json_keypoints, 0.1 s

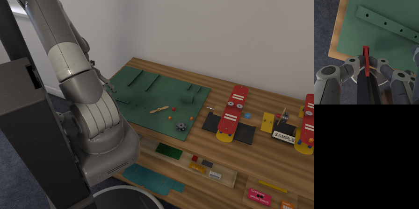R 189 473 846, 7 -7 -100, 75 -65 10, 0, tips 0 -13 175, 30 96 176, 0 10 178, -30 97 175. Base. Camera -50 -518 1636, 40 63 -67, 84 -55 -2
{"arm": {"points": [180.3, 480.6, 965.2, 181.5, 479.4, 844.7, 196.9, 466.1, 846.8], "thumb": [0.0, -13.4, 175.3], "index": [30.3, 95.5, 175.8], "middle": [0.0, 10.3, 177.6], "ring": [-30.3, 97.2, 175.3]}, "base": [0.0, 0.0, 0.000]}

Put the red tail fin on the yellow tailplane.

{"arm": {"points": [184.8, 474.7, 972.1, 186.1, 473.4, 851.7, 201.5, 460.4, 853.7], "thumb": [0.0, -3.1, 170.3], "index": [30.3, 94.4, 176.1], "middle": [0.0, -6.0, 170.5], "ring": [-30.3, 94.6, 176.1]}}
